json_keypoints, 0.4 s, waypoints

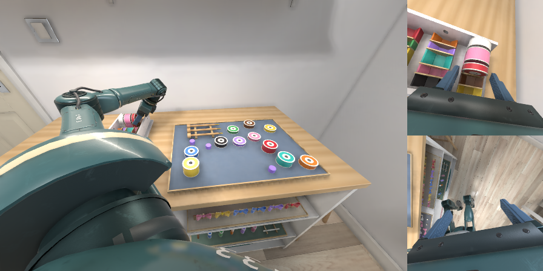R 379 -295 1107, 0 0 -100, 0 -100 0, 110. L 235 753 836, -48 46 -74, 57 81 14, 70. Base. Head 49 37. Camera 87 65 1185, 53 60 -60, 75 -66 0
{"right": {"points": [379.3, -295.1, 1226.7, 379.4, -230.2, 1106.7, 379.3, -360.2, 1106.7]}, "left": {"points": [292.4, 697.7, 925.5, 260.4, 790.2, 842.7, 209.3, 716.8, 829.8]}, "base": [0.0, 0.0, 0.000], "head": [0.852, 0.646]}

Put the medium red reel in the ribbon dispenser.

{"left": {"points": [292.4, 697.7, 937.5, 260.9, 791.0, 854.8, 208.7, 716.0, 841.6]}, "base": [-0.1, -0.1, 0.000]}
